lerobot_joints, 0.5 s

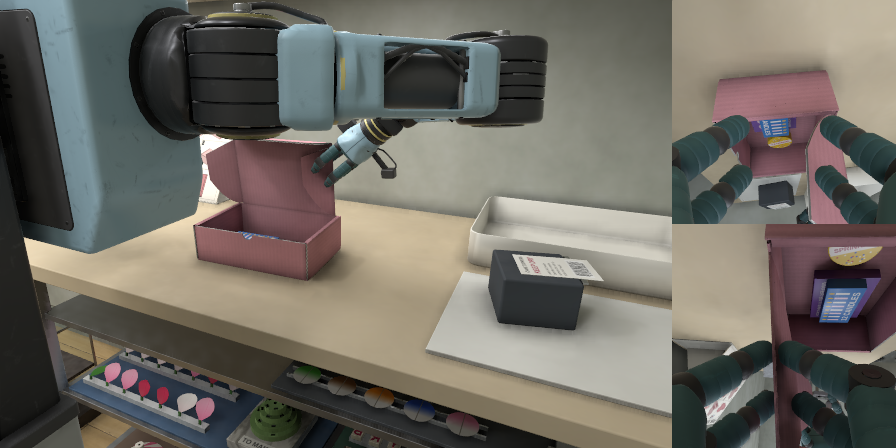R joints 89 51 -97 93 -49 52 22, 519 -88 1018, 4 74 -67, -100 -1 -8, 0, tips 19 -13 130, 19 4 129, -19 13 127, -19 -11 129. L joints 87 77 -89 114 -66 63 30, 443 211 1016, 10 -56 -82, 99 1 12, 43, tips 19 30 131, 19 -29 131, -19 -29 131, -19 29 131. Torso joints 724. Base. Camera -280 -494 1223, 85 41 -33, 43 -90 1
{"right_j1.pos": 89.4, "right_j2.pos": 51.1, "right_j3.pos": -97.1, "right_j4.pos": 92.9, "right_j5.pos": -49.4, "right_j6.pos": 52.3, "right_j7.pos": 22.2, "right_grip.pos": 0, "right_thumb_x.pos": 18.6, "right_thumb_y.pos": -12.7, "right_thumb_z.pos": 129.7, "right_index_x.pos": 18.6, "right_index_y.pos": 3.8, "right_index_z.pos": 129.1, "right_middle_x.pos": -18.6, "right_middle_y.pos": 12.5, "right_middle_z.pos": 127.2, "right_ring_x.pos": -18.6, "right_ring_y.pos": -10.9, "right_ring_z.pos": 129.2, "left_j1.pos": 86.9, "left_j2.pos": 76.9, "left_j3.pos": -89.2, "left_j4.pos": 114.4, "left_j5.pos": -66.2, "left_j6.pos": 63.4, "left_j7.pos": 29.6, "left_grip.pos": 39, "left_thumb_x.pos": 18.8, "left_thumb_y.pos": 30.0, "left_thumb_z.pos": 131.1, "left_index_x.pos": 18.6, "left_index_y.pos": -29.4, "left_index_z.pos": 131.1, "left_middle_x.pos": -18.6, "left_middle_y.pos": -29.4, "left_middle_z.pos": 130.9, "left_ring_x.pos": -18.6, "left_ring_y.pos": 29.3, "left_ring_z.pos": 130.8, "t1.pos": 724.2, "forward.pos": 0.0, "left.pos": 0.0, "turn_left.pos": 0.0}

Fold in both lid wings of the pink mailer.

{"right_j1.pos": 89.4, "right_j2.pos": 51.3, "right_j3.pos": -97.1, "right_j4.pos": 93.2, "right_j5.pos": -49.5, "right_j6.pos": 52.2, "right_j7.pos": 22.2, "right_grip.pos": 0, "right_thumb_x.pos": 18.6, "right_thumb_y.pos": -9.4, "right_thumb_z.pos": 128.5, "right_index_x.pos": 18.6, "right_index_y.pos": -7.1, "right_index_z.pos": 123.2, "right_middle_x.pos": -18.6, "right_middle_y.pos": 12.2, "right_middle_z.pos": 126.9, "right_ring_x.pos": -18.6, "right_ring_y.pos": -8.3, "right_ring_z.pos": 128.0, "left_j1.pos": 83.7, "left_j2.pos": 67.9, "left_j3.pos": -89.1, "left_j4.pos": 96.7, "left_j5.pos": -52.1, "left_j6.pos": 58.7, "left_j7.pos": 13.1, "left_grip.pos": 39, "left_thumb_x.pos": 18.8, "left_thumb_y.pos": 30.2, "left_thumb_z.pos": 131.1, "left_index_x.pos": 18.6, "left_index_y.pos": -30.3, "left_index_z.pos": 131.1, "left_middle_x.pos": -18.6, "left_middle_y.pos": -29.4, "left_middle_z.pos": 131.1, "left_ring_x.pos": -18.6, "left_ring_y.pos": 29.5, "left_ring_z.pos": 130.8, "t1.pos": 725.3, "forward.pos": 0.0, "left.pos": -0.1, "turn_left.pos": 0.0}
